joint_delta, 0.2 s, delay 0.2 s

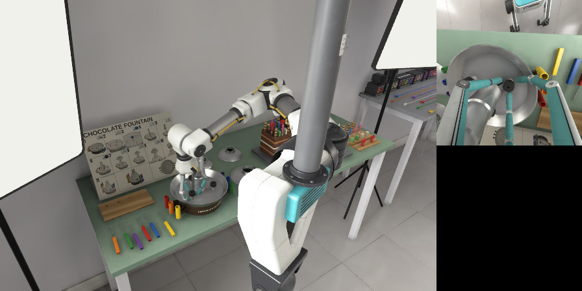R joints 92 41 -110 122 75 -82 35, 496 -159 91, 6 -16 -99, 67 74 -8, 39, tips 0 -26 199, 23 13 200, -22 13 199. Torso joints 399. Base. Camera -227 483 907, 57 -63 -52, -74 -67 1

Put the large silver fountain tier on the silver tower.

R530507517514536480496512t500492500i507504500m492504500 B500500500
